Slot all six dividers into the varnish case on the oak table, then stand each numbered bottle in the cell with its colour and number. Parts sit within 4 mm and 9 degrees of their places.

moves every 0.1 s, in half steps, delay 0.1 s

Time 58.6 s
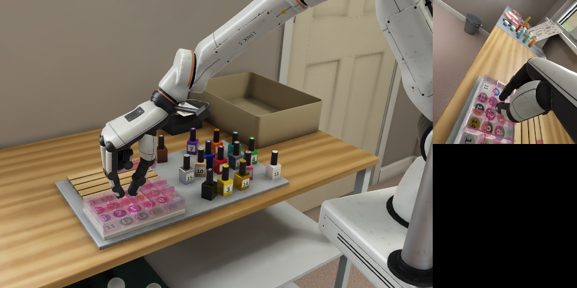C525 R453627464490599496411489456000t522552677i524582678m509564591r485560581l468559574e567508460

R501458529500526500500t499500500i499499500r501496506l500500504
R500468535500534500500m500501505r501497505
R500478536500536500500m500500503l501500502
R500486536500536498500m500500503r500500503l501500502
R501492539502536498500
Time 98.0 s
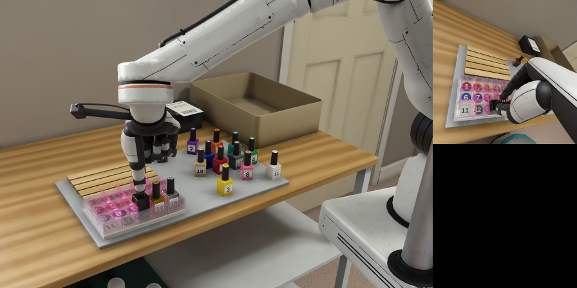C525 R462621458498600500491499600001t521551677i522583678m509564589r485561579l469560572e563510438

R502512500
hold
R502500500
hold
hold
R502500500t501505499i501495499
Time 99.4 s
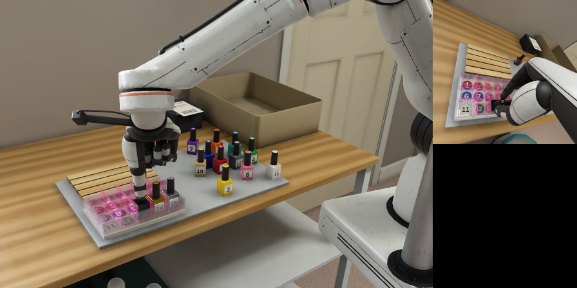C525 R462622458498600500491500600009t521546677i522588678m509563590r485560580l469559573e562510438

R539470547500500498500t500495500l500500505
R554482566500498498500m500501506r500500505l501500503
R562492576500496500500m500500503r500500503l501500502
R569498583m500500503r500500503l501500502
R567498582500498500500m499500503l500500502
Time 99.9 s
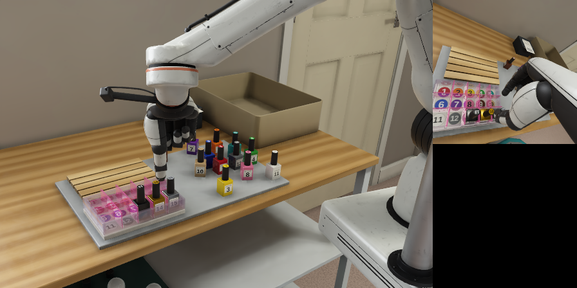C525 R473616472498600500489500599023t521536677i522598678m509563601r486558590l469557580e574503443

R567498582m499500503r500500502l500500502
R569498585502498498500
R569498583502498498500
R569498583500498500500m500500501l501499501
R569498585500498500500
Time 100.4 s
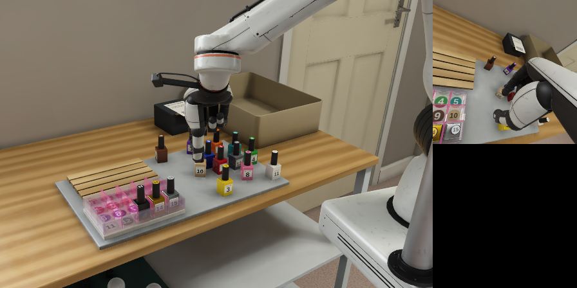C525 R491616494498600499487500599023t521536677i522598678m508562605r486558593l469556583e589497449

R569500583502498498500l501499501
R565500580502498498500
R562500576502498500500
R556502566502498500500
R544504552
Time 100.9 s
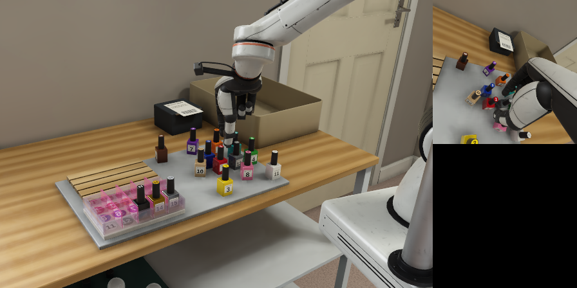C525 R509617516498600498484501599022t521536677i522598678m509562605r486558594l470555584e600495451

R528506535
R515508519502500498500
R505506507
hold
hold
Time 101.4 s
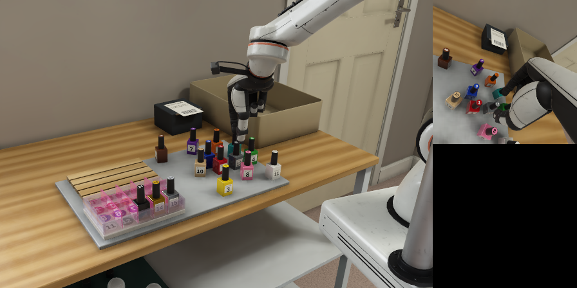C525 R516619525499600499483501599022t521536677i522598678m509562605r486558594l470555584e601495452

R502498500
R502500500t500503500i499496500
R502508500t500506500i500494500
R502518500i500493500
R502524500502500502500t500505500i500493500
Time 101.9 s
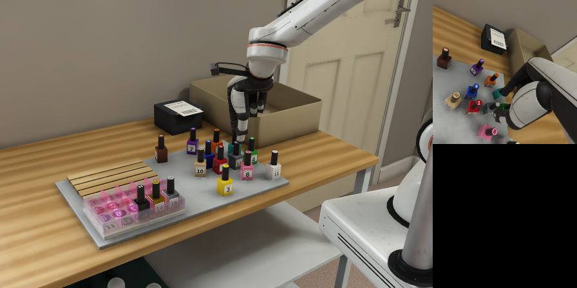C525 R516619525499600499483500599019t521538677i521595679m509562605r486558594l470555584e601495452

R502524498t500504500i500493500
R502520498t500504500i500493500
R502516500t500505500i501493500
R502510500t500505500i501493500
R502504500t500505500i501493500
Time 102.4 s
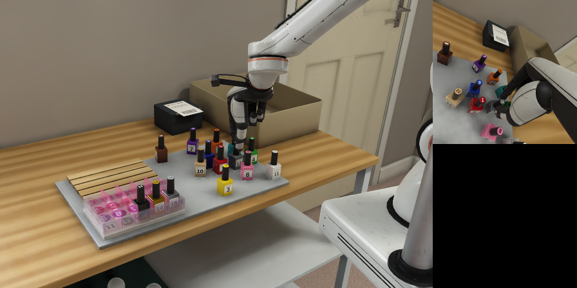C525 R516625525498600500483500599006t521546677i522584679m509562606r486558594l470555584e597496454

Rt500501500i500497499
Rt500504498i501493497m500500499r500500499l500500499
Rt501508497i502490496m500500495r500500496l501501497
Rt501511496i502489496l501501496
Rt501511497m500500495r500500496l501501496
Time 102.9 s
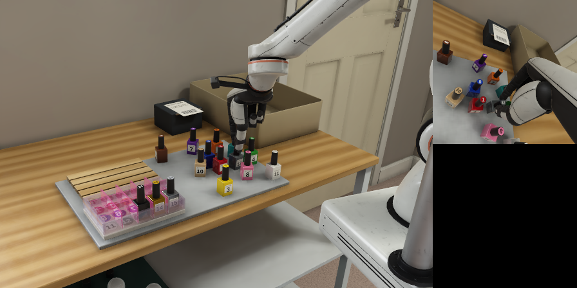C525 R516626525498600500483500599003t521547677i523580678m509562604r486557592l470555583e597496454

R502492500i501490497m500500496r500500496l501501496
R502480498m500500496r500501496
R502466498m500500496r500501496l500501497
R502450500m500500496r500501496l500501497
R500438498m500500496r500501496l500501497
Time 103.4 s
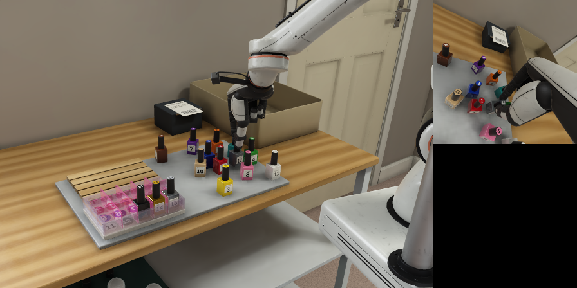C525 R516623525498600500483499599002t521548676i523580678m509562597r486558586l470557577e599495453

R495430491m500500496r500501496l500501497
R487432482m500500496r500501497l500501497
R470438462498502500500m500501496r499501497
R455446446
R444458434498502498500m500501498r499502499
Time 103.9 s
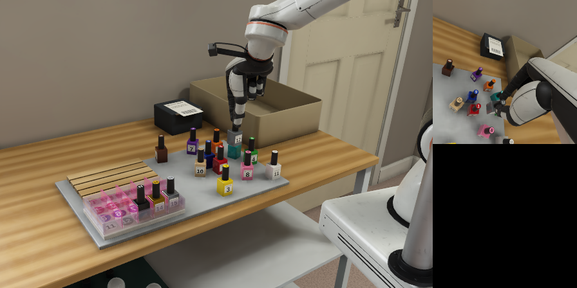C525 R513606520498600500484499599003t521548676i523580678m509563591r486559581l469559573e607494448

R439468427498504498500
R436476424
R436482424498502500500
R436488424500502502500
R436492422500504502500
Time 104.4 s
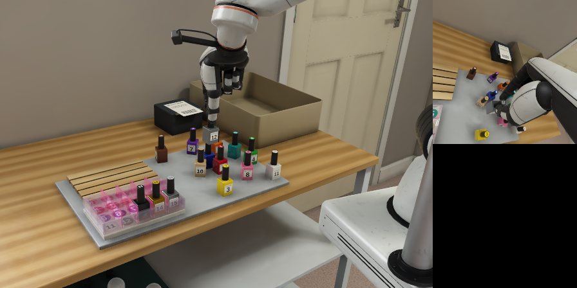C525 R496597501499600500487499599003t521548676i523580678m509564589r485561580l469559572e600495448

R436496422498504500500
R434498422
R434500422498502500500
R436500422498504502500
R436500424
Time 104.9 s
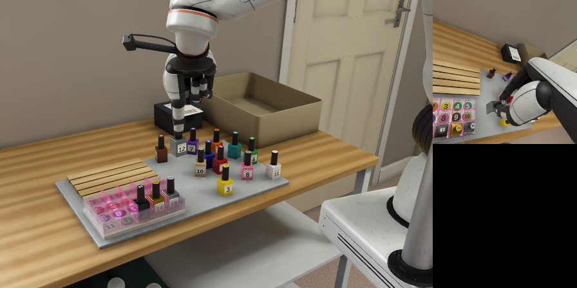C525 R478596480499600501490499600003t521548676i523580678m509564589r485561580l469559572e585499446

R438500424498502502500
R441502429498502502500
R446508434498502502500
R455526444498502502500
R463546455500502502500
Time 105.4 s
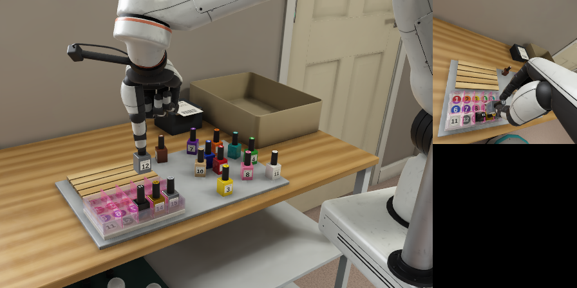C525 R461597460499600500493500600003t521548676i523580678m509564589r485561580l469559572e569506440

R476554472
R489552484
R497540495498500502500
R500528500
R502512502
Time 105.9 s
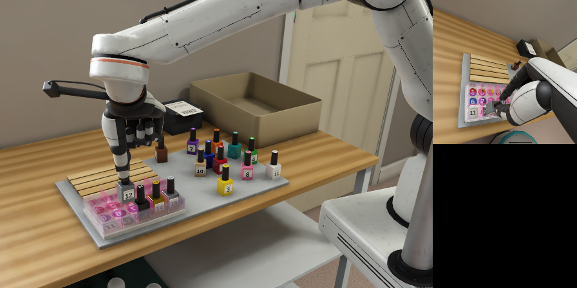C525 R455610453499600500494500600003t521548676i523580678m509564589r485561580l469559572e559512436

hold
hold
R502496500
hold
hold
R500498502502496498500
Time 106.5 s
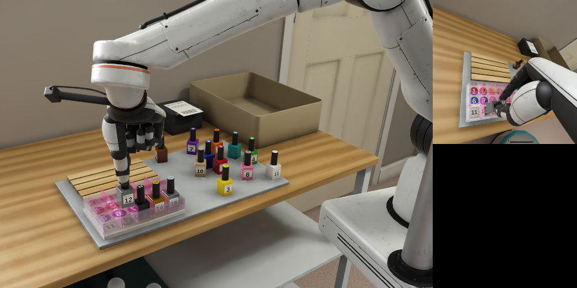C525 R455612453498600500494500600003t521548676i523580678m509564589r485561580l469559572e559513436

R498500502502494498500
R498502502
R502504502500498500500
R502510500
R502518500
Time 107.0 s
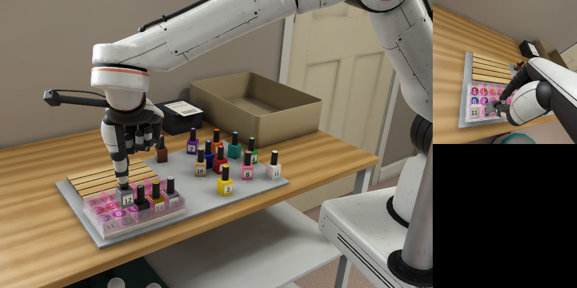C525 R454613453499600501491499600003t521548676i523580678m509564589r485561580l469559572e559513436

R502528500
R502530500
R504528501
R502526500
R502522500
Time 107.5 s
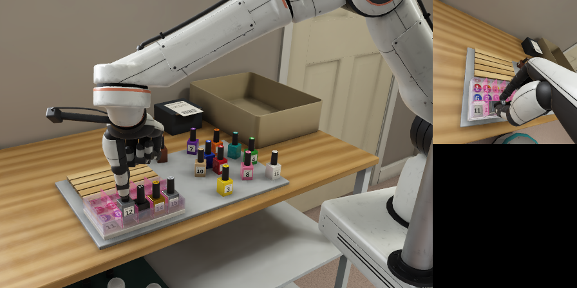C525 R454621453499600501491499600003t521548676i523580678m509564589r485561580l469559572e557515436

R502514500
R502504500
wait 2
R502500500t501505499i501495499
R502502500t500499500i500499500
Ri500501500
R502500500t500498500i500502500
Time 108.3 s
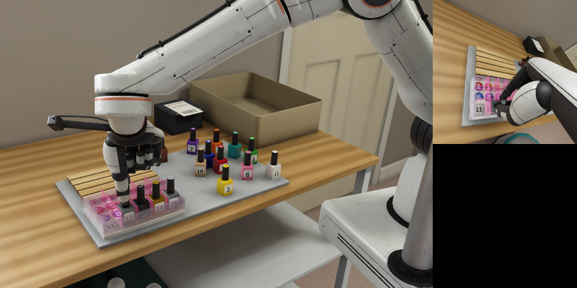C525 R454623453499600501491499600004t521547676i523581679m509564589r485561580l469559572e556516435

R502498500t500498500
R502494502t500497500i499503500
R504482503t500492500i498511499m500498504r500499502l501498504
R511470508t500489500i498515499m500499505r500497509l500498504
R527466519t500492500i499512500m500498511r500499507l501498508
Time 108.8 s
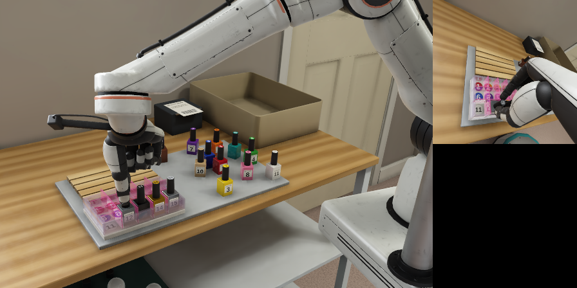C525 R454622453499600501491499600011t521542676i522585678m509564590r485560580l469559573e556515436

R547472532t500498500m500500507r500499504l501498506
R565482546500498500500i500501500m500500504r500500503l500500504
R578492554m500500503r500500503l500500502
R583498559500498500500m500500503r500500503l501500503
R585498559m500500503r500500503l501499503
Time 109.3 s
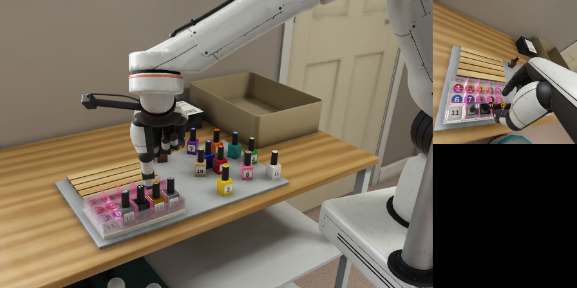C525 R468617463499600501490499600022t521536676i521597678m509562600r486558589l469556581e569506440

R587498560500498498500m500500503l501500502
R586498557500498498500m500500503r500499502l500500501
R586500557m499500503
R587498560500498498500r500499502
R585498559
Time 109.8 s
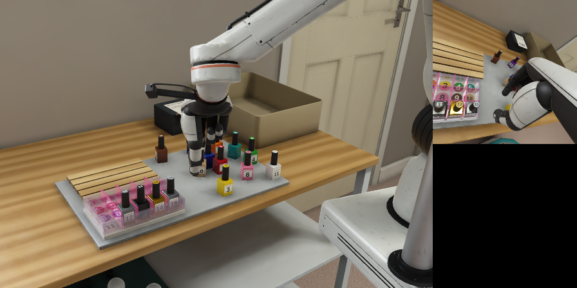C525 R491617478498600500488500599022t521536676i521597678m509561604r486558593l469556584e589497445

R585498559
R585500559502498498500
R585500559
R587500560502498500500
R585500559500498500500
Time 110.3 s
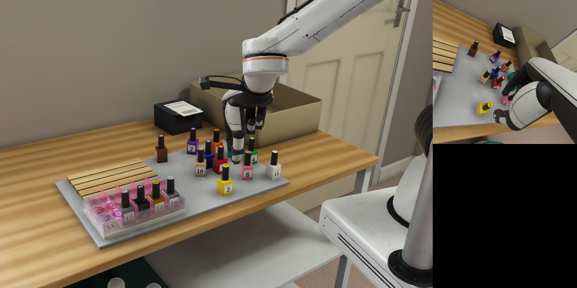C525 R514617494499600499486500599022t521536676i521597678m508561605r486557594l469556584e608494446

R584500557
R576500554502500498500
R565500546502500498500
R553502535
R534504524502500498500
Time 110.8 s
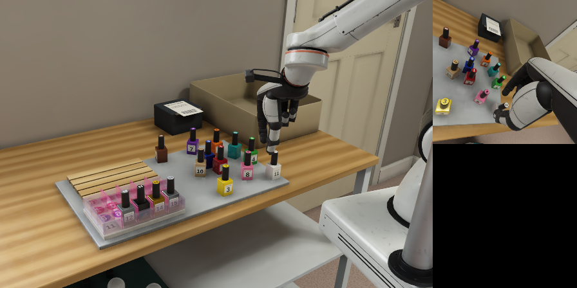C525 R535617509498600499484501599022t521536676i521597678m508561605r486557594l469556584e623495440

R518506513
R507504505
R504502503
Ri500499500l501500500
R500500500500500500500
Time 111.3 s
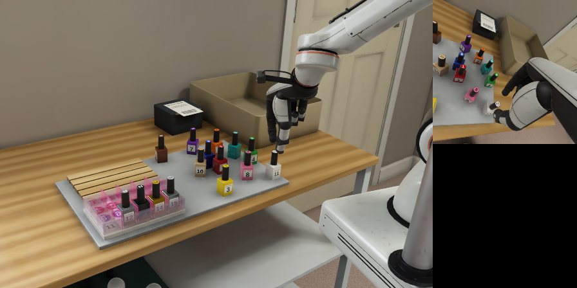C525 R540619512499600500484500599022t521536676i521597678m508561605r486557594l469556584e625495438

hold
R502500500t500502500i500497500
R502508500t500505500i500495500
R502518500i500495500
R500522502t500504500i500494500
R498522502t500504500i501494500
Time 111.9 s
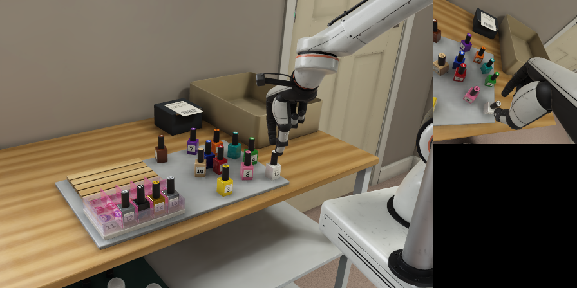C525 R540621512499600499484500599016t521540676i522594678m508561605r486557594l470556584e623495439

R500520502t500504500i501494500
R500514502t500504500i501494500
R500508502500500500500t500504500i501494500
Rt500504500i501494500
Rt500504500i500494500
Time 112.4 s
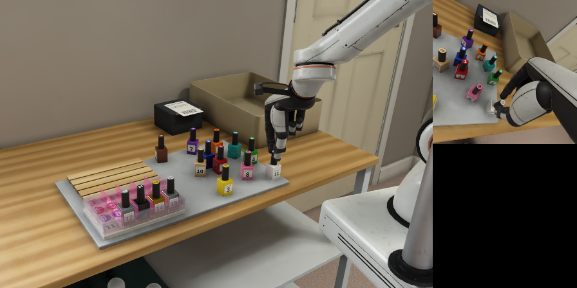C525 R540626513499600499484501599006t522546677i523585679m508562605r486557594l470556584e619494442

Rt500501500i500494500
Rt500502499i499496498r500500499
Rt500507498i500494497m501500497r500500497l500500498
R502496500t501512497i501492496m501500495r500500496l501500496
R500482498t501511497r500500496
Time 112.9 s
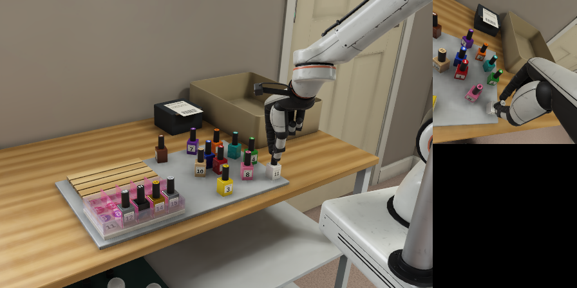C525 R540626513499600499484500599003t521547677i523580678m509562605r486557593l470556584e619494442

R497468495i502491497m500500495r500500496l501501496
R484454487m500500495r500500496l501501496
R469446478i501490497r500501496
R449446465m500500496r500501496l500501497
R433450454m500500496r500501496l500501497
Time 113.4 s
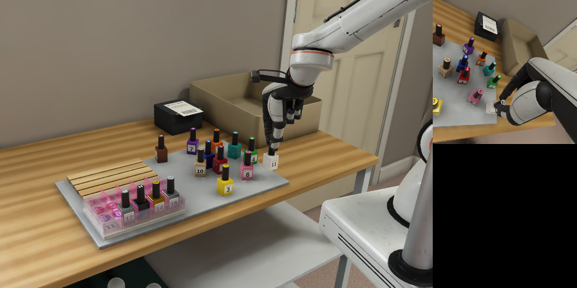C525 R536616510499600500484500599001t521549676i523581678m509562597r486557587l470557578e624495440

R424456446
R420462444498498500500m500500496r500501496l500501497
R419470441
R417474441t500509498m500501497r499502498l500501498
R415478441
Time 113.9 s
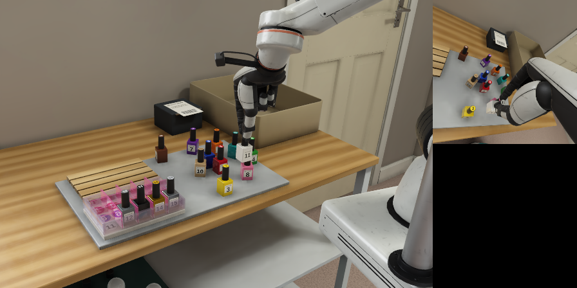C525 R516605496499600500484500599002t521549676i523581678m509562591r486558581l469559573e617494444

R417480441m500502498r499502499
R415482439
R415484439
R415488441
R415488441500498502500
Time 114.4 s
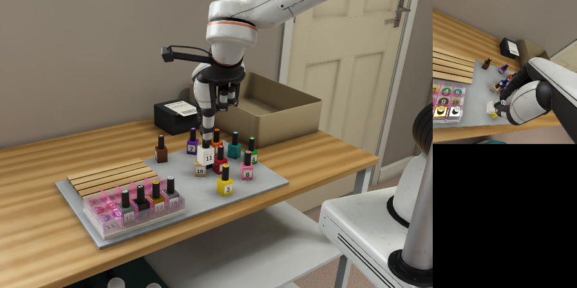C525 R493600480500600500483500599003t521548677i523581678m510565589r485560580l469559572e599495446

R417490441
R417492439498498502500
R415494439
R415496439
R415498439500498502500
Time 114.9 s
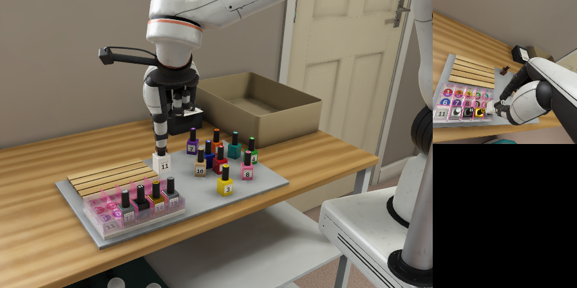C525 R469598464500600500483500598003t521548677i523581678m510565589r485560580l469559572e578501442

R420502444
R429516451
R444534460
R468546476
R489548492
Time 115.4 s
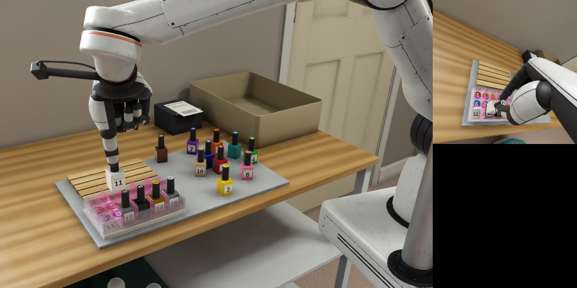C525 R449601449500600500482500598003t521548677i523581678m510565589r485560580l469559572e559513435

R500538500
R504528501
R504512501
hold
hold
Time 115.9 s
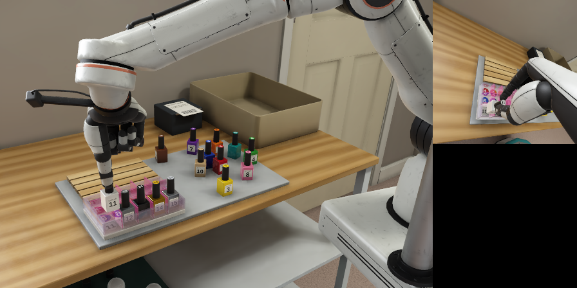C525 R447611448500600500482500598003t521548677i523581678m510565589r485560580l469559572e556516434

hold
R500504502496498499500
R499508504494498499500
R501514504
R502518500
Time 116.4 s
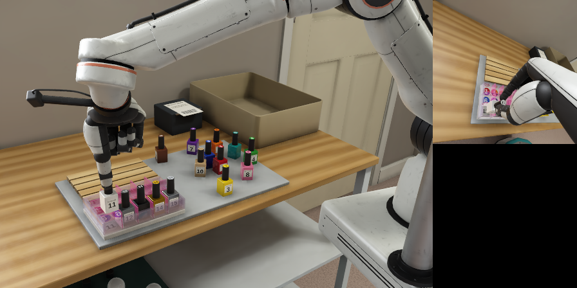C525 R447612448500600498481502598003t521548677i523581678m510565589r485560580l469559572e556516435

R502526500
R502530500
R502532500t500510497r500501499
R502526500
R502518500
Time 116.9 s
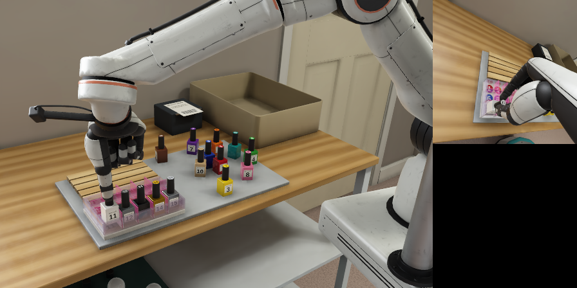C525 R446619448500600497481503598003t521548677i523581678m510565589r485560580l469559572e553518435

R502512500
R502506500
hold
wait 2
R502500502t500507498i501493498
R502502502t500502499i500498499
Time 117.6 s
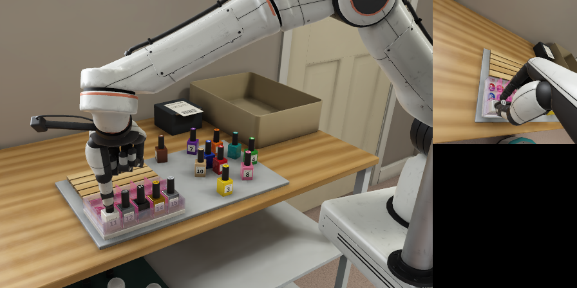C525 R446623448500600497481503598003t520549676i523581678m510565589r486561580l469559572e553518435

R502500500t500499500i500501500
Rt500499500
R502498500t500499500i500502500
R504494503t500498500i499503500
R505484505t501494500i499508500m500499502r500499502l500499502
R509472510500504500500t501489500i499512500m499501505r500496505
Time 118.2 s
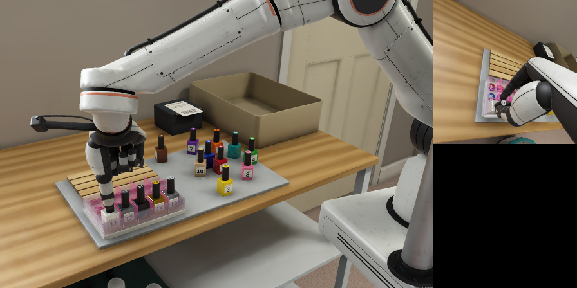C525 R447622448500600497481503598006t520546676i523583678m510565589r486561580l469559572e553518435

R520468528500512500500t501490500i499512500m499499507r500497509l501497507
R531472546500520500500t500495500m499498511r500499506l501498505
R544486562500528500500t500499500m500498509r500500504l501497505
R552494574500532500500m500501505r500500503l501498504
R558498579500534500500m500500503
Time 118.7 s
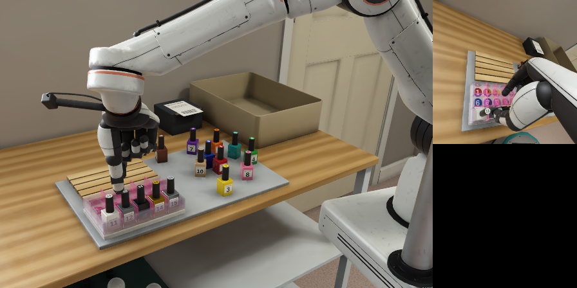C525 R453616457499600497495503600023t521536676i521598678m509562601r486558588l469556579e557514438

R559498581500536498500m500500503r500500503l501500503
R559498581502538498500r500500503
R557498581502538498500m500500502r500500503l500501502
R559498581502536498500
R559500581500536498500l500501501
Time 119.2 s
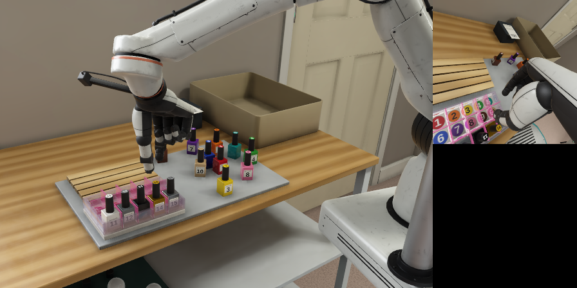C525 R468616479497600497528503596023t521536676i521598678m509562604r486557593l470555583e561511446

R557500581501536496500
R557500581503536496500
R556502578502536498500
R553502572502532498500
R546502565502528498500
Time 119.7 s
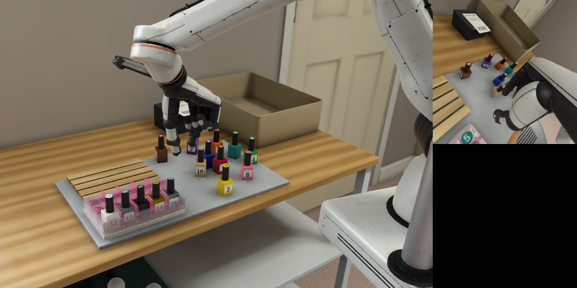C525 R484617501497600498558503581023t521536676i521598678m509562605r486557594l470555584e563510454

R538504551500522498500
R525506533500516498500
R513508516502508498500
R505506505
hold
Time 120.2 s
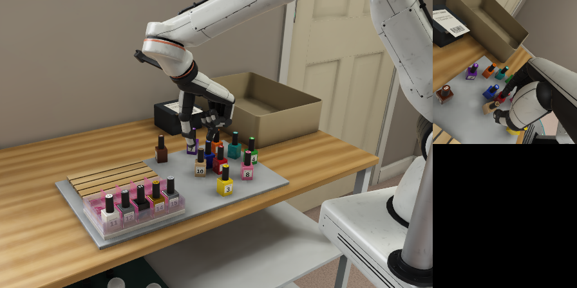C525 R492618513498600499572502569023t521536676i521598678m509562605r486557594l470555584e563511460

hold
hold
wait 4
R502506498t500505500i500495500
R502516498
R504524499i500494500
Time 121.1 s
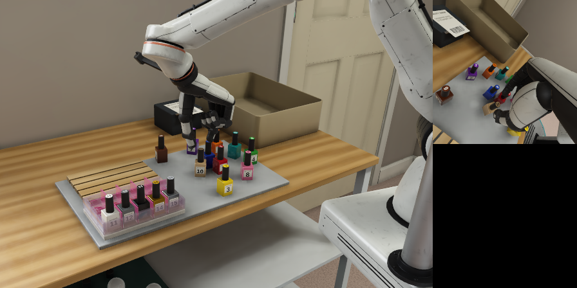C525 R492619513498600500572501569021t521537676i521597678m509562605r486557594l470555584e563511460

R504524499t500504500i500494500
R502520500t500504500i500494500
R502514500t500504500i500494500
R502508500t500504500i501494500
R502504498t500504500i501494500
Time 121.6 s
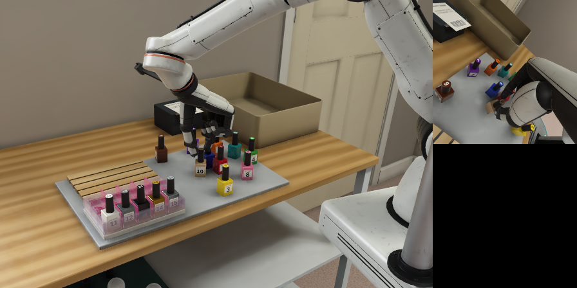C525 R492625513499600500572501569010t521544676i522588678m509562605r486557594l470555584e561512460

Rt500504500i501494500
Rt500504500i501494500
Rt500500499i500498499
Rt500504499i500495498m500500499r500500499l501500499
Rt501508498i501492497m500500496r500500496l501501497
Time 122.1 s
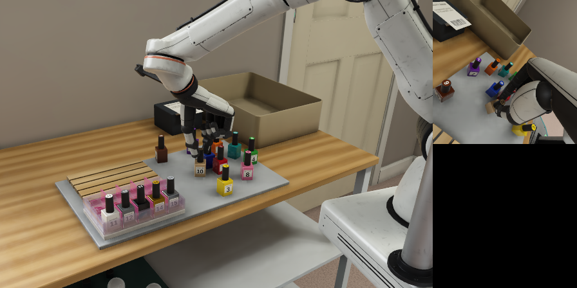C525 R492626512498600500572501569003t521547677i523582679m509562605r486557594l470555584e561513460

R502494500t501511497i501490497m500500495l501501496
R502480498m500500495r500500496l501501496
R499466494500498500500i502490497m500500496r500500496l501501496
R490454478500490500500m500500496r500500496
R480450460500482500500m500500496r500501496l500501497
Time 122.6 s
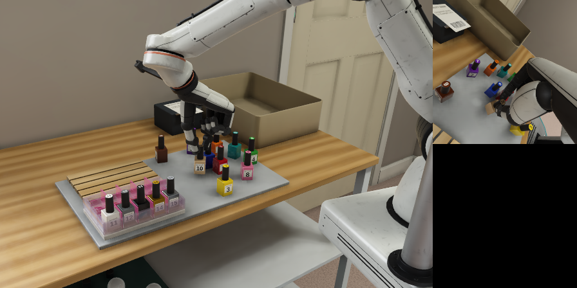C525 R492623512498600499572502570002t521548676i523581678m509562599r486557588l470557579e562512460

R470454440502474500500m500500496r500501496l500500497
R462462427502468502500m500500496r500501496l500501497
R459472420500464500500m500500496r500501496l500501497
R459478420500462500500m500500496r499501497
R461486422500464502500m500501496r499501497l500501498
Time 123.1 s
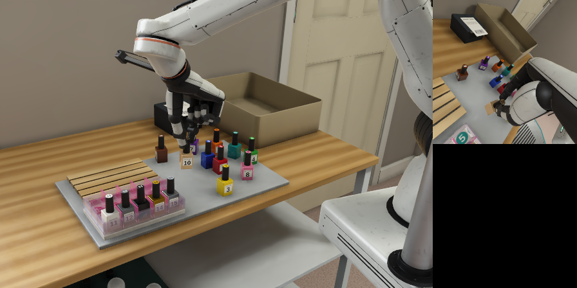C525 R483612496499600500552501586002t521548676i523581678m509563593r486558582l470558574e566508452

R463490429500468502500
R466494437498472502500r500502498
R474498451498476502500
R485506469498486502500
R494510485500494502500
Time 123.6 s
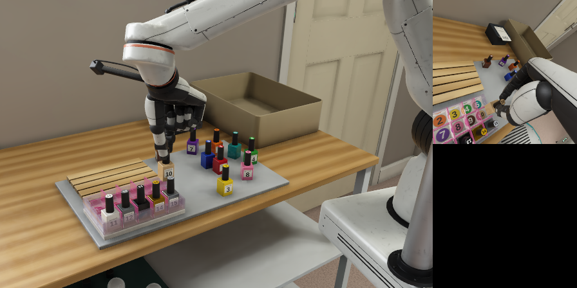C525 R473610478499600500525500597003t521548676i523581678m509564589r486560579l469559572e567507445

R499508496500498502500
hold
hold
hold
hold
